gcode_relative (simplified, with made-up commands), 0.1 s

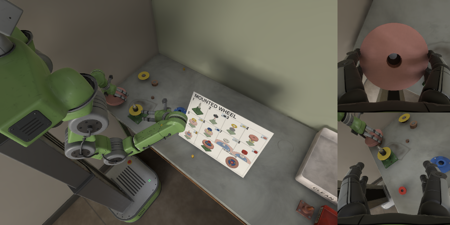R 363 -153 189, 17 76 -63, 82 -46 -33, 126, tips 18 -74 147, 18 74 147, -18 74 147, -18 -74 147. L 348 240 65, 23 13 -97, 47 -88 0, 126, tips 19 79 143, 18 -77 144, -18 -77 144, -18 78 144. Base. Camera 21 -627 1017, 38 42 -82, 65 -76 -8

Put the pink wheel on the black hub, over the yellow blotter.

T2 G91 G1 X-0.4 Y-10.4 Z20.2 A-0.2 B0.3 C-3.1 S124.7
T2 M100 (thumb) -0.2 -6.1 0.5
T2 M100 (index) 0.0 7.7 -0.4
T2 M100 (middle) 0.0 8.0 -0.6
T2 M100 (ring) 0.0 -8.1 -0.6
